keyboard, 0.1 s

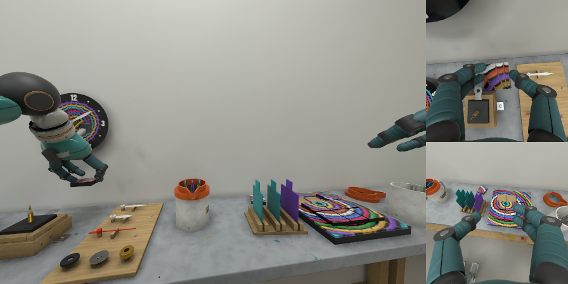R 326 11 257, -24 60 76, 95 -1 31, 55, tips 0 -37 146, 12 36 147, -12 36 147. L -350 117 391, -14 79 59, 99 12 6, 41, tips 0 30 145, 12 -26 146, -12 -31 147. Base. Camera 237, 0 5 100, 100 0 0

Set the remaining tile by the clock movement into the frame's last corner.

L> d7 r12 s2 x15
